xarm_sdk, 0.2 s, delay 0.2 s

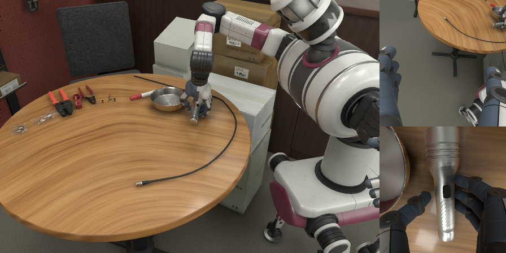R 553 -266 777, 0 -28 -96, -93 35 -11, 35, tips 0 -27 144, 23 26 147, 0 25 147, -23 25 147. L 370 406 1040, 69 -51 -52, -58 -81 2, 126, tips 0 76 145, 23 -74 147, 0 -74 147, -23 -74 147. Camera 829 780 1464, -19 -79 -58, -97 23 1
right.set_servo_cartesian([553.2, -265.9, 777.1, -173.7, -15.0, -112.0])
right.set_gripper_position(233)
right.move_thumb(0.0, -26.9, 144.4)
right.move_index(23.0, 25.8, 146.7)
right.move_middle(0.0, 25.5, 146.8)
right.move_ring(-23.0, 25.0, 146.9)
left.set_servo_cartesian([370.0, 406.4, 1040.0, 177.7, -58.6, -33.6])
left.set_gripper_position(850)
left.move_thumb(0.0, 75.7, 144.9)
left.move_index(23.0, -74.1, 146.5)
left.move_middle(0.0, -74.1, 146.5)
left.move_ring(-23.0, -74.1, 146.5)

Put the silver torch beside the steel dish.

right.set_servo_cartesian([553.5, -264.9, 782.3, -173.7, -15.0, -112.0])
right.set_gripper_position(268)
right.move_thumb(0.0, -29.6, 144.3)
right.move_index(23.0, 27.7, 146.6)
right.move_middle(0.0, 27.6, 146.6)
right.move_ring(-23.0, 28.3, 146.9)
